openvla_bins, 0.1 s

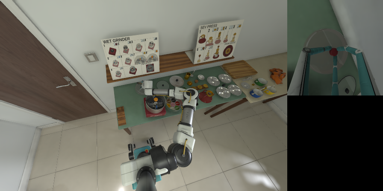R -12 -119 1163, -19 -6 98, 67 -73 9, 25, tips 0 -21 199, 12 7 199, -20 12 199. Base. Camera 1014, 0 -49 -87

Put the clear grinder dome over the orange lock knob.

128 128 128 128 128 128 14 128 128 128 127 127 127 128 128 128 128 128 128
